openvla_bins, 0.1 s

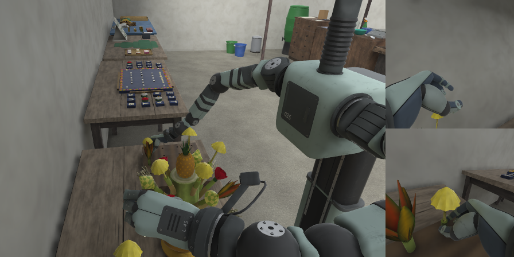R -218 116 1348, -48 87 -10, -74 -34 58, 4, tips 13 26 105, 13 50 106, 5 37 63, -8 34 56. L -78 111 422, -49 9 87, 83 36 43, 16, tips 13 -19 104, 13 -59 105, 6 -36 62, -9 -33 55. Base. Camera 1513, 3 -88 -47

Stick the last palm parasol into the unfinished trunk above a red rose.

128 127 128 128 128 128 0 128 130 127 129 126 127 128 128 127 128 128 127 128 128 128 128 128 128 51 128 128 128 128 128 128 128 128 128 128 128 128 128 128 128
